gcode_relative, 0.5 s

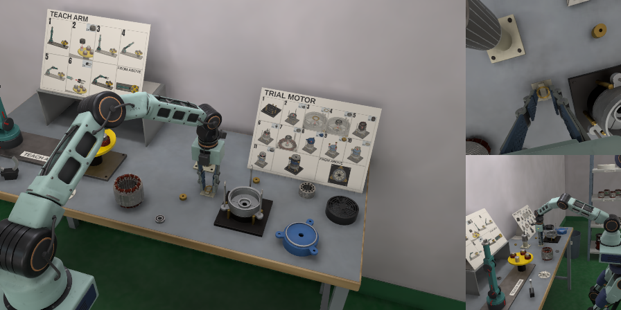R 625 -210 31, 0 -1 -100, 1 -100 1, 31. Base. Camera -420 -580 1057, 75 21 -63, 29 -96 3

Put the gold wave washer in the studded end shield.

G91 G1 X0.2 Y0.9 Z33.3 A0.0 B0.0 C0.0 S24.9
